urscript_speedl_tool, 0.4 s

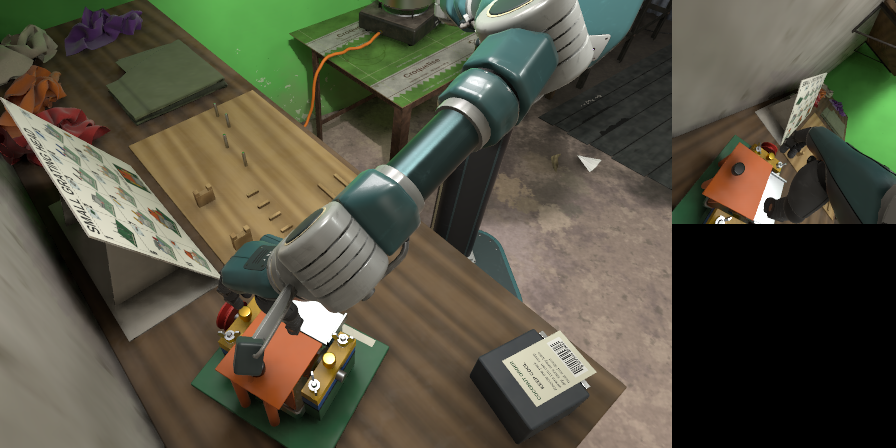R -96 515 290, 4 100 8, -84 -1 54, 65, tips 15 7 124, 24 87 125, 6 87 125, -10 40 66, -22 39 60. Base. Camera 1556, -1 77 64, 100 2 0

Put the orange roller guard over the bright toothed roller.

halt
